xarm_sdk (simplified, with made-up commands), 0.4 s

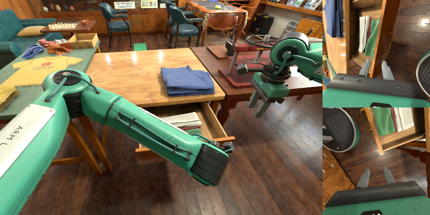R 463 -391 959, 0 0 -100, 98 -17 0, 40. L 413 -141 838, 65 0 -76, -76 0 -65, 34. Base. Head -8 42. Camera 132 -15 1311, 74 -10 -67, -14 -99 0
right.set_servo_cartesian([462.6, -391.2, 958.9, -179.8, 0.2, 79.9])
right.set_gripper_position(313)
left.set_servo_cartesian([413.3, -140.9, 838.3, -139.5, 0.1, -90.1])
left.set_gripper_position(266)
base.move(0.0, 0.0, 0.0)
head.move(-8.0, 42.1)

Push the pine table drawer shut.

right.set_servo_cartesian([464.0, -391.0, 958.4, -179.7, 0.2, 79.9])
left.set_servo_cartesian([414.5, -140.6, 837.7, -139.7, 0.1, -90.1])
base.move(1.2, 0.4, 0.0)
